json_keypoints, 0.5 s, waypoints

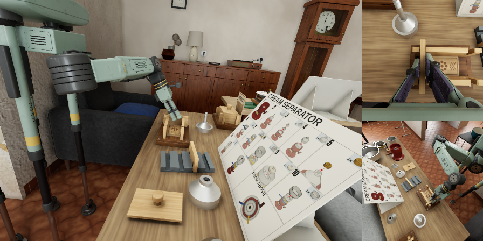R 666 34 85, 51 0 -86, 1 -100 0, 11. Base. Camera 692 -746 368, 0 93 -37, 99 4 10
{"arm": {"points": [604.3, 33.3, 187.7, 665.6, 49.3, 84.7, 665.9, 18.1, 84.7]}, "base": [0.0, 0.0, 0.000]}

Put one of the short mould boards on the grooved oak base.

{"arm": {"points": [604.3, 33.3, 180.7, 665.6, 57.0, 77.7, 666.0, 10.6, 77.7]}, "base": [0.1, 0.0, 0.000]}
